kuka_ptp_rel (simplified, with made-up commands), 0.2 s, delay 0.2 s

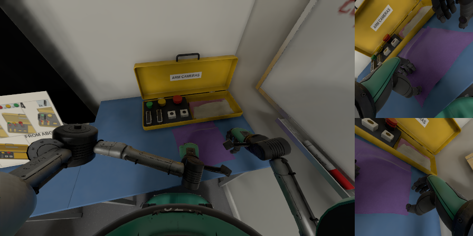R joints -20 20 2 138 9 -75 17, 359 -241 818, 0 0 -100, 100 -5 -1, 46, tips 15 17 125, 21 78 125, 4 77 125, -13 78 122, -27 80 109. L joints 60 17 -104 116 11 -94 102, 312 -63 775, 2 0 -100, -100 7 -2, 50, tips 15 -16 124, 22 -81 126, 4 -81 125, -13 -80 122, -27 -83 110. Torso joints 267. Base. Head 0 46. Camera 123 0 1314, 62 0 -78, 0 -100 0

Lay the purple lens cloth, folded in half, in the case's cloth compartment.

R: PTP_REL {A1 0.07, A2 0.00, A3 -0.02, A4 -0.08, A5 0.02, A6 -0.01, A7 -0.01}
L: PTP_REL {A1 0.01, A2 0.00, A3 0.01, A4 -0.06, A5 0.04, A6 0.06, A7 -0.02}
L: GRIP(61.8)
L: SET_index({index_x -0.6, index_y 1.2, index_z 0.1})
